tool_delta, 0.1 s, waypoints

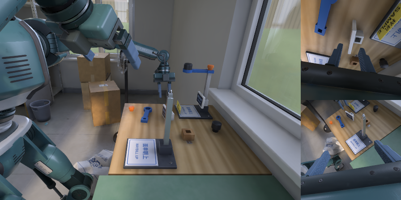R -82 68 375, 28 67 69, 92 3 -40, 110. L 93 346 869, 9 95 -30, 99 -4 16, 40. Base. Camera 478, 2 40 92, 100 -4 0

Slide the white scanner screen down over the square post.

R500500500 L509504509501500494500 B500500500
